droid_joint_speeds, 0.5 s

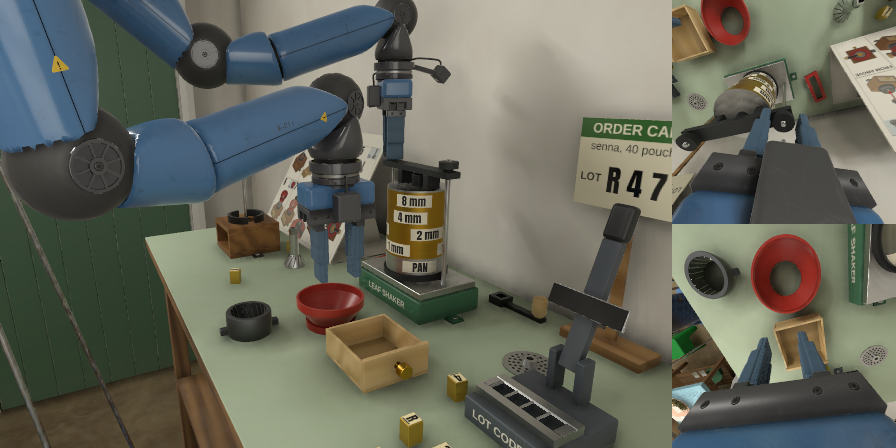R joints -20 4 99 0 -103 116, 438 -85 122, 0 -1 -100, 100 -10 0, 38. L joints -14 40 67 0 -108 168, 641 80 255, 0 0 -100, 44 90 0, 38. Torso joints 825. Base. Camera 148 -641 361, 44 85 -27, 88 -47 -2

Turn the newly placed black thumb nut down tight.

[0.00, 0.00, 0.00, 0.00, 0.00, 0.00, 0.59, 0.00, 0.00, 0.00, 0.00, 0.00, -0.20, 1.00, 0.000, 0.000, 0.000, 0.000]
